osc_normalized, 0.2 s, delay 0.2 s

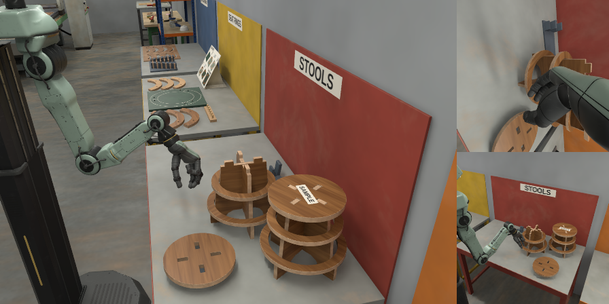R 547 -134 193, -2 -62 -79, 82 44 -37, 36, tips 19 29 149, 31 84 150, 8 83 150, -13 48 80. Base. Camera 636 -1380 976, 6 88 -46, 100 -7 -2

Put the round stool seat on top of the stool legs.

[-0.034, -0.078, -0.056, -0.103, 0.084, 0.190, 0.38, 0.000, 0.000, 0.000, 0.000, 0.000, 0.000, 0.000, 0.000, 0.000, 0.000, 0.000, 0.000, 0.000, 0.000, 0.000]
